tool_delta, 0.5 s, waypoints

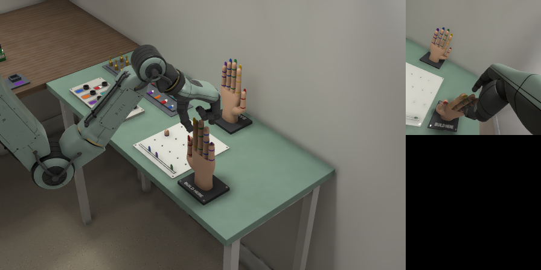R -5 843 1168, 8 100 1, 90 -7 42, 27, tips 19 24 149, 19 88 150, 8 52 89, -13 49 79. Base. Camera 1066, 0 60 80, 100 0 0

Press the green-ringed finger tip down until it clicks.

R509491506506501500501t500500500i500500500m500501500r500500500 B500500500
